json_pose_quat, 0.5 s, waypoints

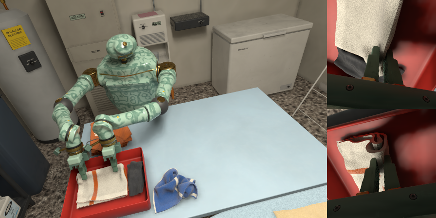R 743 -101 865, 31 8 -95, -92 -24 -32, 9. L 704 30 865, 31 8 -95, -92 -24 -32, 9. Base. Camera 1241 381 1584, -79 -14 -60, -8 99 -12
{"right": {"position": [0.743, -0.101, 0.865], "rotation": [0.127, -0.783, 0.601, -0.097], "gripper": 0.009}, "left": {"position": [0.704, 0.030, 0.865], "rotation": [0.127, -0.783, 0.601, -0.099], "gripper": 0.009}, "base": [0.000, 0.000, 0.000]}

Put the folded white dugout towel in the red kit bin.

{"right": {"position": [0.728, -0.105, 0.845], "rotation": [0.084, -0.789, 0.605, -0.065], "gripper": 0.006}, "left": {"position": [0.688, 0.026, 0.845], "rotation": [0.085, -0.788, 0.606, -0.067], "gripper": 0.006}}
